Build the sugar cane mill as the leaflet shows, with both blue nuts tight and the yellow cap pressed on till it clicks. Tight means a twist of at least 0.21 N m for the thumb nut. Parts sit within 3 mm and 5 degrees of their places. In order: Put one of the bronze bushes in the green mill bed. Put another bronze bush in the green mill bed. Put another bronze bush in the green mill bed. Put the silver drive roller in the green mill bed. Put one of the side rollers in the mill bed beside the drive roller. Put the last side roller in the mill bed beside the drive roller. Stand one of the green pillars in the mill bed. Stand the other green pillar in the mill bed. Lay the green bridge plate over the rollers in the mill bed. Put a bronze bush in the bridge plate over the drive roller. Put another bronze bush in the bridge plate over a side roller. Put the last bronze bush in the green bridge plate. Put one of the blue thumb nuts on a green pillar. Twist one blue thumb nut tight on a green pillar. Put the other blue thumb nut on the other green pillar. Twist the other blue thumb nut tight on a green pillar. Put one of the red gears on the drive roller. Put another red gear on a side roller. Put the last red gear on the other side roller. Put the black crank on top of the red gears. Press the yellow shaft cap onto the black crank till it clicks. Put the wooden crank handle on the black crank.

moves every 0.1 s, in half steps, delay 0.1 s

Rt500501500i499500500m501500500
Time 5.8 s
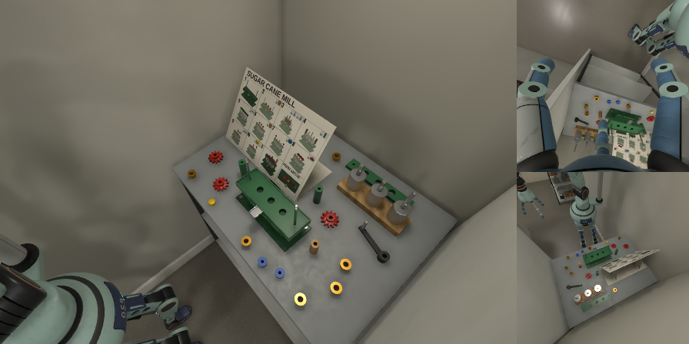C555 R472620228500600500450500587142t500418647i571541647m429541647e397547268

R492508516t500512500i490494500m510494500
R480518542
R471526566500498500500t500510499i491495499m509495499
R465532582t500507499i491495499m509495499
R461536586500498500500t500506500i490495500m510495500
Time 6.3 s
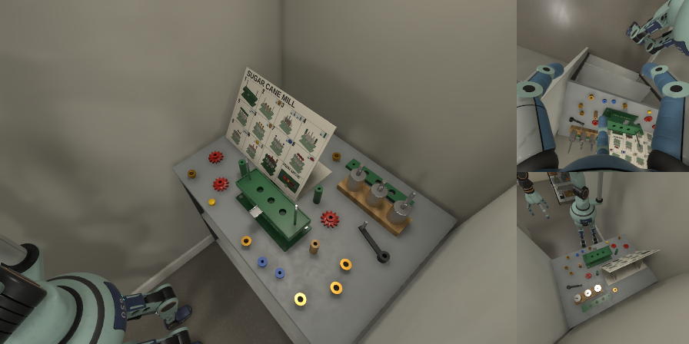C555 R468625238500600500449500586120t500432647i559534647m441534647e392545272

R459536588500496500500t500505500i490494500m510494500
R461536586t500506500i489494500m511494500
R461538588502498500500t500507500i490494500m510494500
R459538588t500508500i490494500m510494500
R459536588502496500500t500509500i490494500m510494500
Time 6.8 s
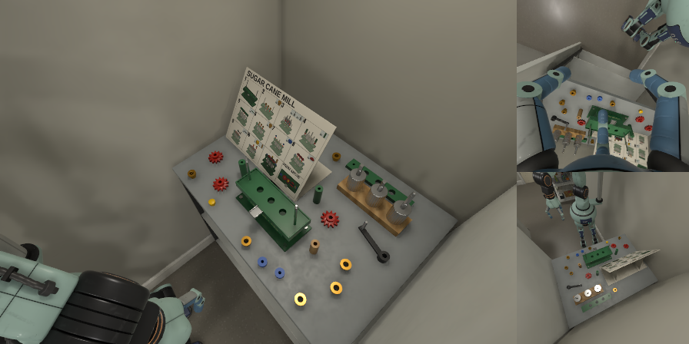C555 R457635262500600499447501585089t500442646i543525647m457525647e379542279

R461536586t500509500i491495500m509495500
R463536586502498502500t500509500i496497500m504497500
R461536588502498502500t500512500i497498500m503498500
R461536588502496500500t500503500i495497499m505497499
R461536588t500512498i482490495m518490495
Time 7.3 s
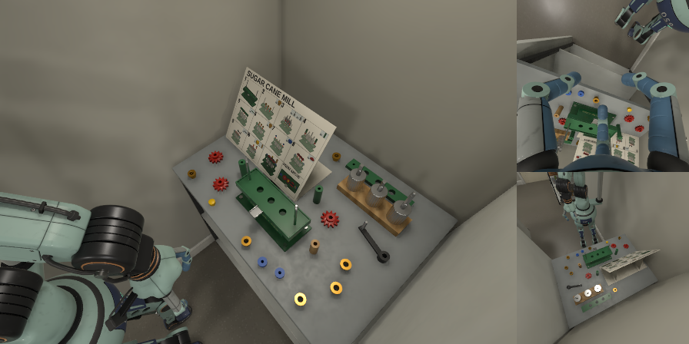C555 R446646286500600499445501583064t500458647i534519647m466519647e371542280

R461536586t500505499i495497499m505497499
R461538588504498502500t500515497i488493496m512493496
R461538588504496502500t500498501i510506502m490506502
R461538588
R461536586502498500500m490506503
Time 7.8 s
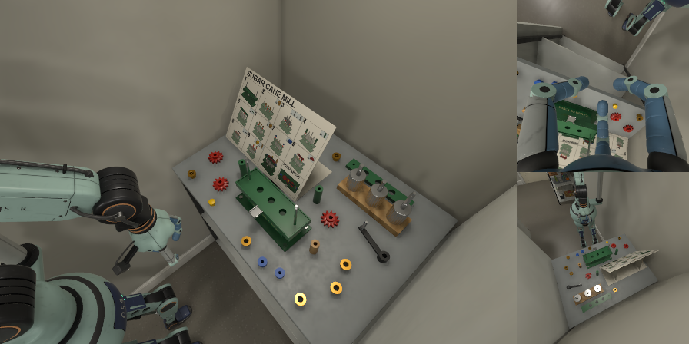C555 R435656310500600499443500582046t500466645i526515645m474515645e373542279

R465532578502498500500i504502501
R473528566
R482518542502498502500
R494506518
R500500504
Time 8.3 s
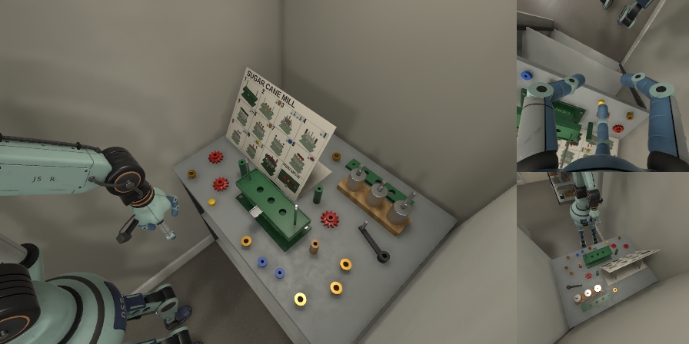C555 R428663327500600499441501581060t500462646i533519646m467519647e379543284

hold
hold
B502498501
B507494504
B514487507
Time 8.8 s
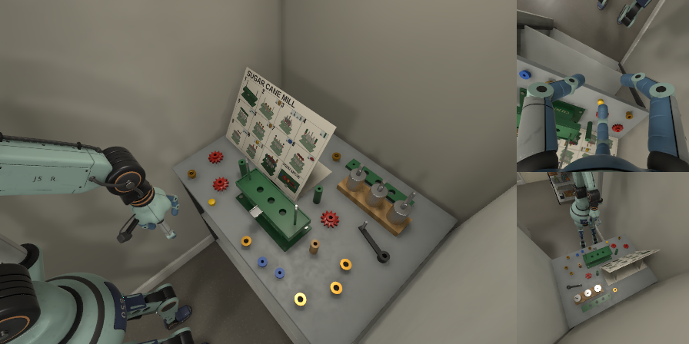C555 R428663327500600500441500581060t500462646i533519646m467519647e380543284

B521481511
B528476514
B533472516
B536469518
B538467519
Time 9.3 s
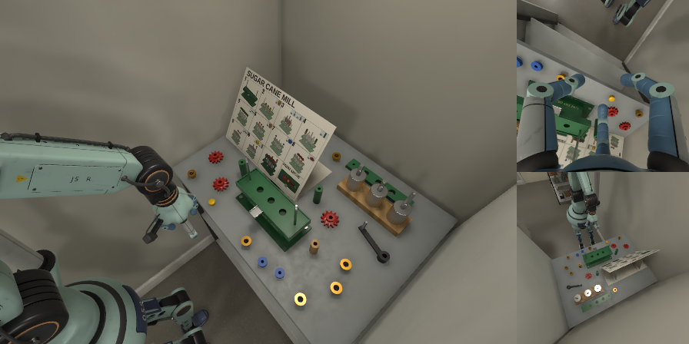C555 R444663326500600500437500578060t500462646i533519646m467519647e395543282

B539466520
B538466519
B536468518
B532472516
B528476515
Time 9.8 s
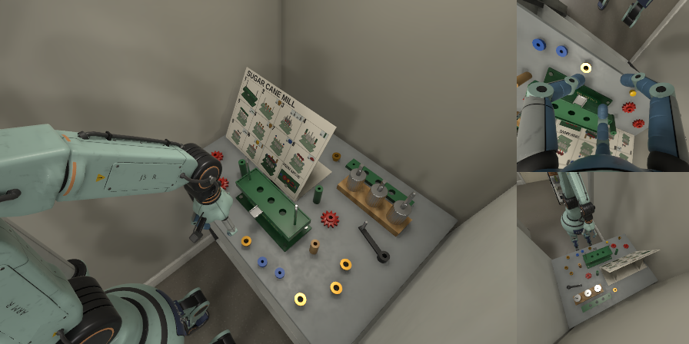C555 R468663327499600500432500573060t500462646i533519646m467519647e422543279

B523480512
B517485509
B509492505
hold
hold
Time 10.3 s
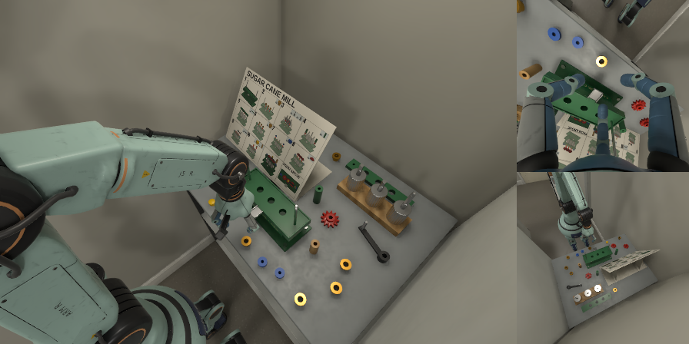C555 R479663328499600500429500571060t500462646i533519646m467519647e437543278

hold
hold
hold
hold
hold
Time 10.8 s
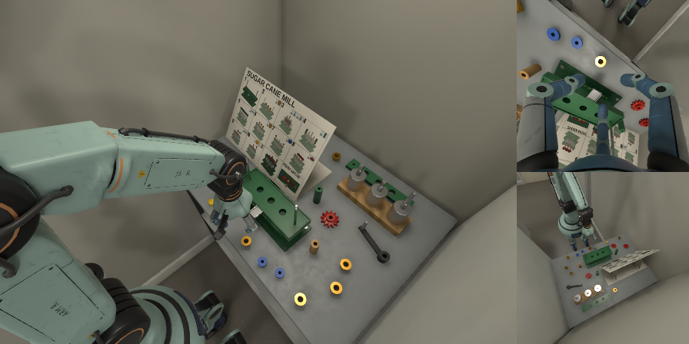C555 R478663328499600500429500571060t500462646i533519646m467519647e436543278

R500496500
R502482502e500482500
R504466502e502464504
R504460504e504452506
R502472502500500500500e504460508
R498486498e504476506
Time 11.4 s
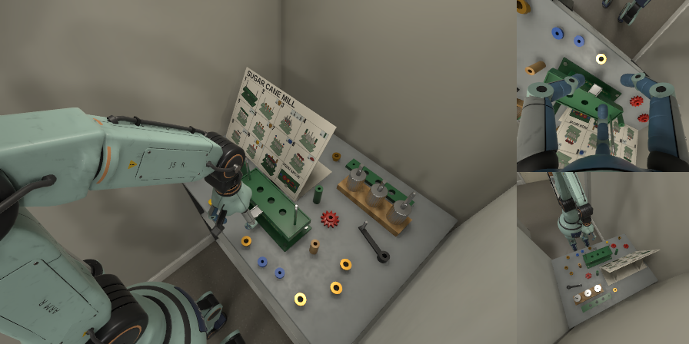C555 R478656328500600500429500571060t500462646i533519646m467519647e436537279

R494500494
hold
R498498498500500500500
hold
R502500502
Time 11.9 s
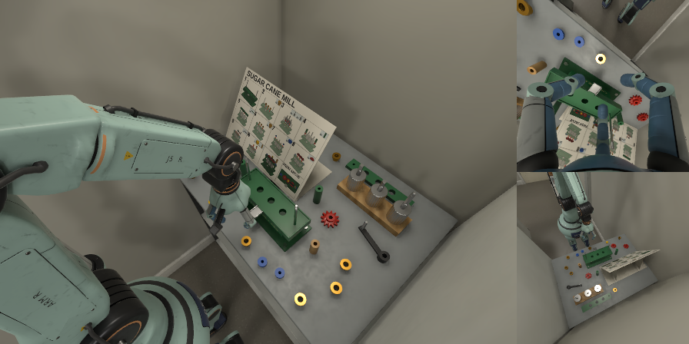C555 R477655328500600500429500571060t500462646i533519646m467519647e437534279

R502490500
R504472494t500501500i499500500m501499500
R522470480t500504500i496498500m505497500
R544484460
R559506441498504500500t500504500i496498500m505497500
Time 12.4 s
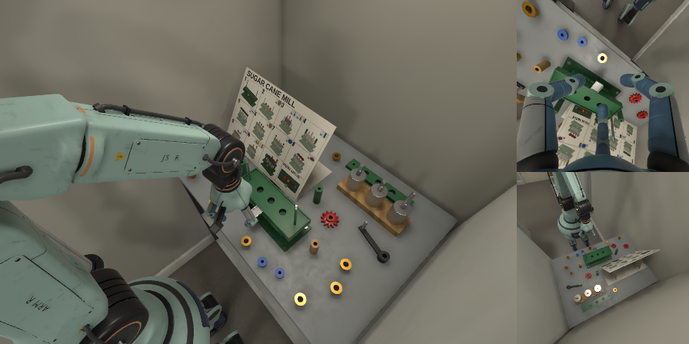C555 R480650326500600500429500571057t500463646i532518646m469518647e435533277

R567522431498510500500t500504500i496498500
R567538427500512500500t500504499i495497499m505497498
R565548429500514498500t500510497i487492496m513492495
R561556429498514498500t500502500i497498499m504498499
R557562431498512498500t500498502i503502502m496503502
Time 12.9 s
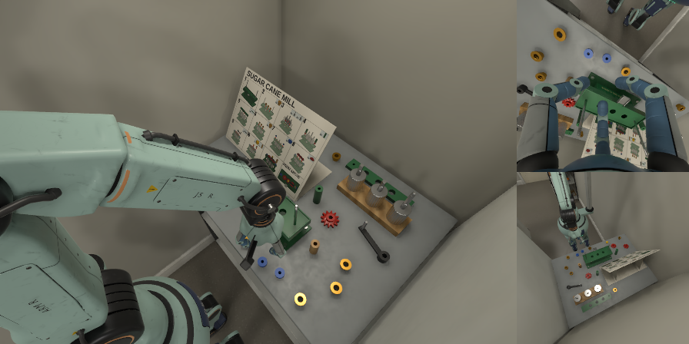C555 R497657308499600501435498576038t500471645i523513645m478513645e442535279

R555566433498512498500t500496502
R551568435498514498500
R547572438498514498500i502501500
R543576442498512498500
R532572456498510498500m499500500
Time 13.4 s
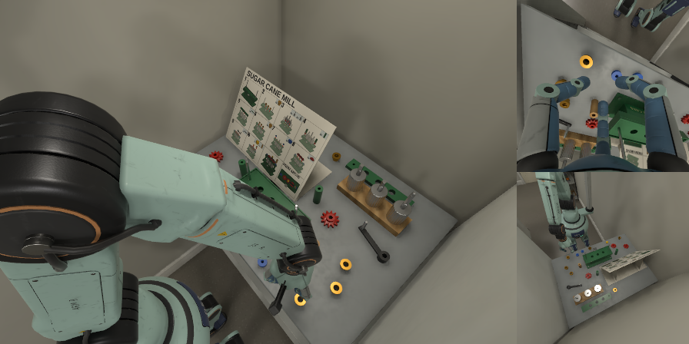C555 R511675291498600500445499584044t500470647i526515647m474515647e463541281

R518560476498506498500
R506540490498504498500
hold
R500504500500500498500
hold
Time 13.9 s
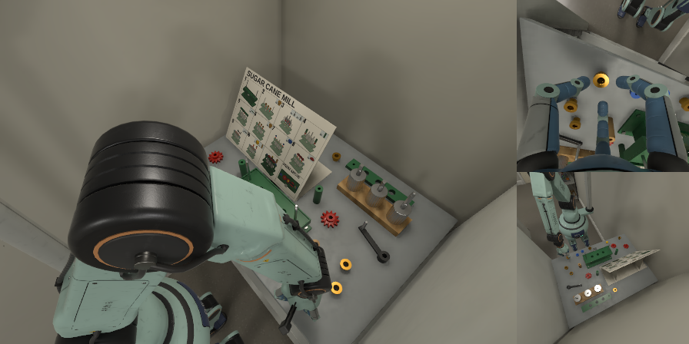C555 R516688284499600500450500586045t500470647i526515647m474515647e476549281

hold
R500502500
R504520502
R508540504500500498500
R506548504
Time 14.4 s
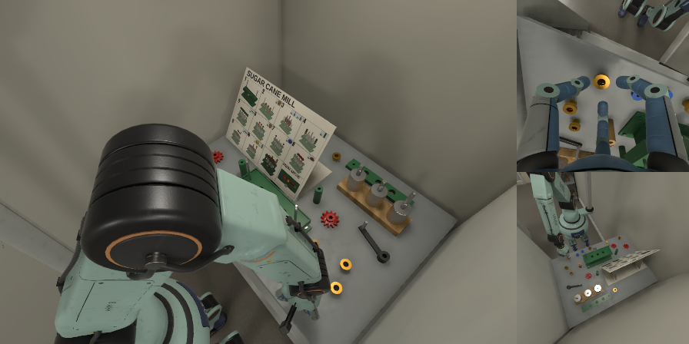C555 R516691284500600500450500586045t500470647i527515647m474515647e478550281

R502542502
R500524500
hold
R500500500
R500500500t500506500i495497500m505497500
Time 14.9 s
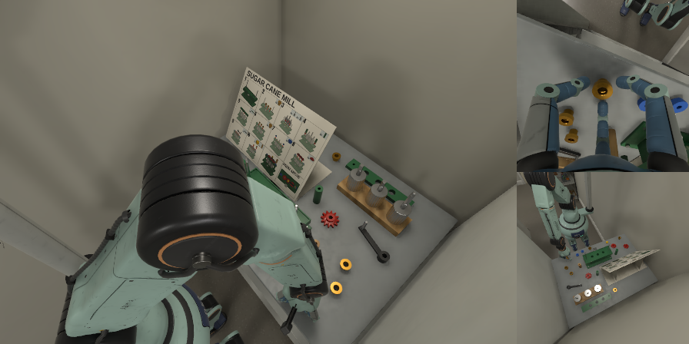C555 R517698285500600500449500586045t500470647i527515647m474515647e485555282

Rt500512500i490494500m511494500
Rt500512500i490494500m511494500
Rt500503499i496498499m504498499
Rt500508496i489494494m511494494
Rt500515492i481489489m519489488
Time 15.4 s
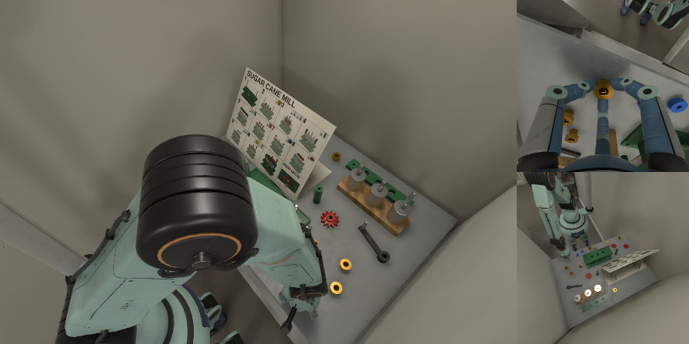C555 R517698285500600500450500586028t500479647i520511647m481511647e485555282

Rt500518491i478487487m522487487
hold
hold
R498478502
R492454508500502500500
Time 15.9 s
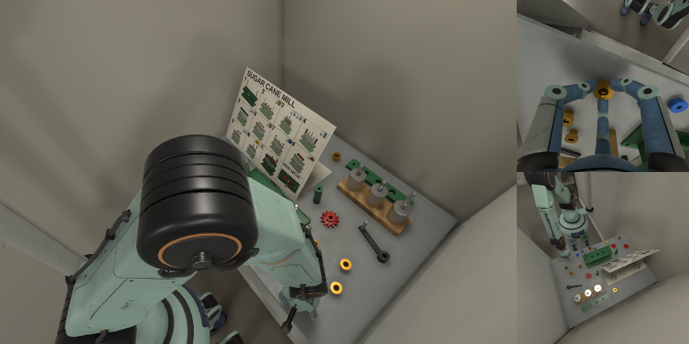C555 R517698285500600500450500586025t500480646i518510646m482510646e485555282

R474442526500504500500
R458440544500506500500
R451438561500506502500
R449440571500508502500
R455448580500508502500
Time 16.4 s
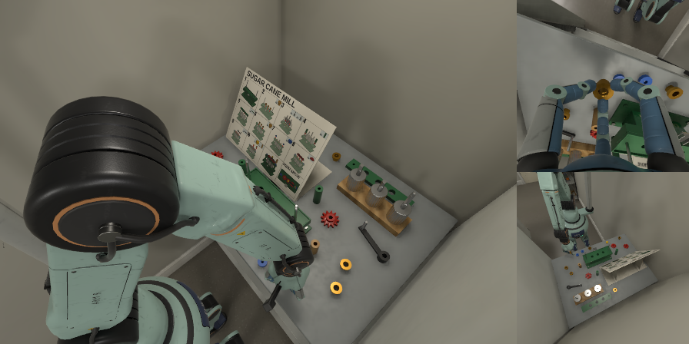C555 R508682296500600499454501589025t500480646i518510646m482510646e469545284

R463456588500506502500
R473464596500506502500
R483468602502508502500
R487474604502508502500
R491476606502508502500
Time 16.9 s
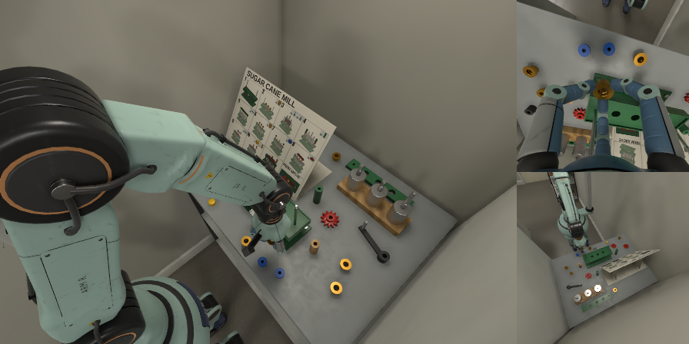C555 R500671321500600499460502592025t500480646i518510646m482510646e456540290

R495478606500506502500
R497480606500506502500
R499488598502506500500
R499498584502506500500
R501514552
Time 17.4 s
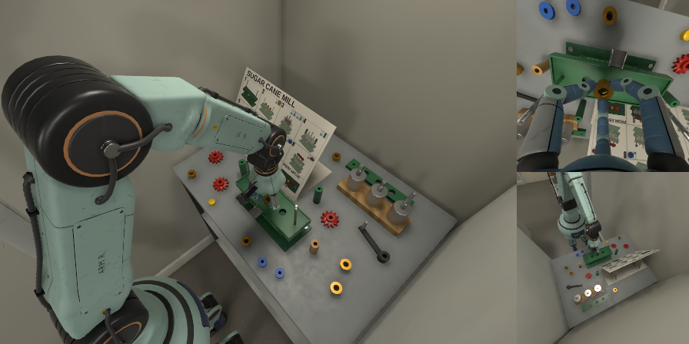C555 R499666348500600498466502594025t500480646i518510646m482510646e457544300

R500526522502502502500
R500518506
hold
R500500500m520487488
hold
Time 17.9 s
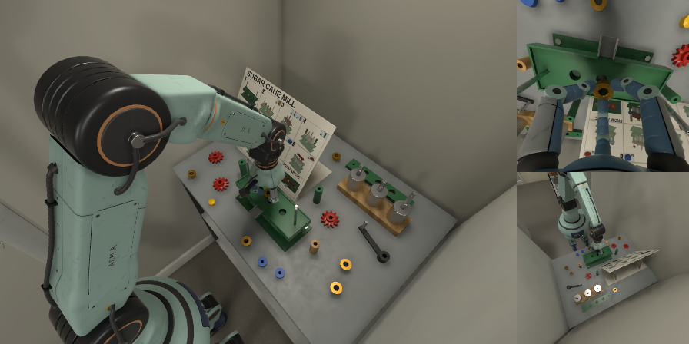C555 R499670353499600498467501595025t500480646i518510646m482510646e459547306

hold
R502504500
R502510500
R502512500
R502510500
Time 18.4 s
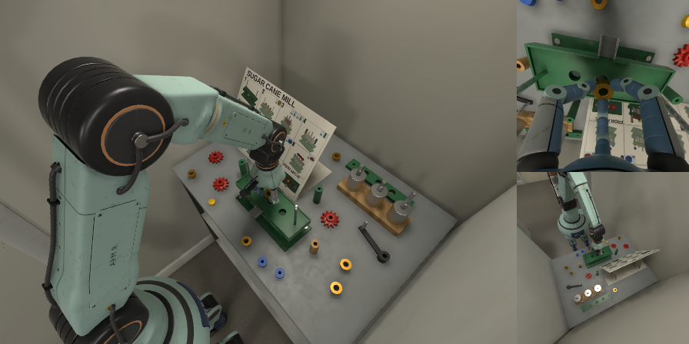C555 R499671353499600499467501595025t500480646i518510646m482510646e460548306

R502510500
R504510500
R504510500
R504510500
R502510502
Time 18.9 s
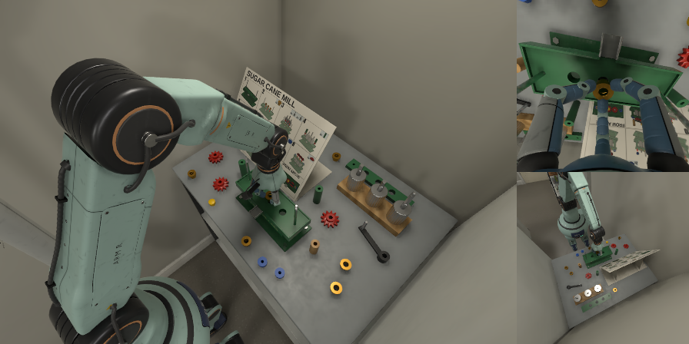C555 R500674353499600499467501595025t500480646i518510646m482510646e461549308

R502510502
R502510500
R500510498
R500510500
R500512500
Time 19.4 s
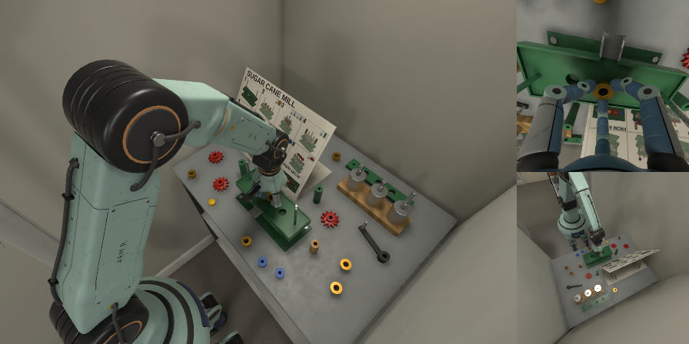C555 R500677353499600499467501595025t500480646i518511646m482510646e463551309

R500512500
R500510500
R500506500
hold
hold
